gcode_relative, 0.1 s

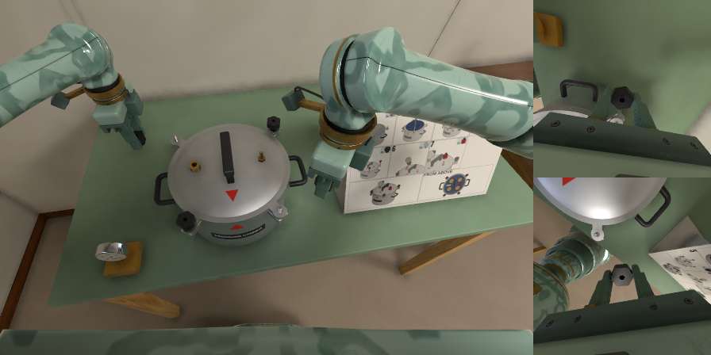R 368 -104 254, 0 -1 -100, 89 -46 0, 35. L 538 305 185, 0 0 -100, 99 11 0, 35. Base. Head 0 56. Camera 131 0 620, 56 0 -83, 0 -100 0

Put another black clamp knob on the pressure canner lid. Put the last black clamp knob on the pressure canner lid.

T1 G91 G1 X-3.2 Y14.5 Z-12.0 A-0.2 B-0.2 C4.2 S0.0
T2 G91 G1 X4.2 Y-16.8 Z11.6 A0.1 B0.0 C5.8 S0.0
